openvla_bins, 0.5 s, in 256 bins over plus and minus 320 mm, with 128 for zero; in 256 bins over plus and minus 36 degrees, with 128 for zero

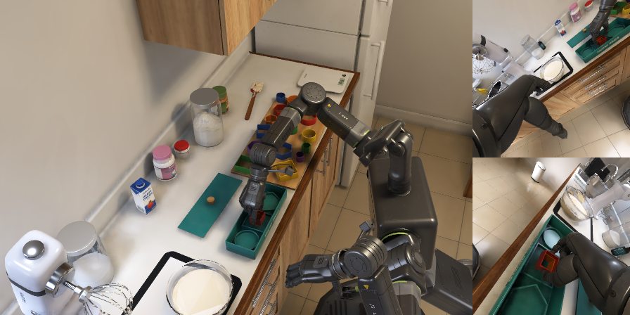R 73 202 1653, 6 72 69, -41 64 -64, 23, tips 15 20 124, 15 72 125, 6 45 63, -10 42 56, -22 42 51. L 197 313 1178, 6 72 69, 90 26 -35, 96, tips 15 12 123, 21 -106 124, 4 -106 125, -13 -107 122, -28 -104 102. Base. Camera 1331, -6 -72 -69

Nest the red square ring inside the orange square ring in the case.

128 131 130 128 128 128 22 128 126 129 128 130 129 128 128 128 128 128 128 128 128 128 128 128 128 128 128 128 255 128 128 128 128 128 128 128 128 128 128 128 128 128 128 128 128 128 128
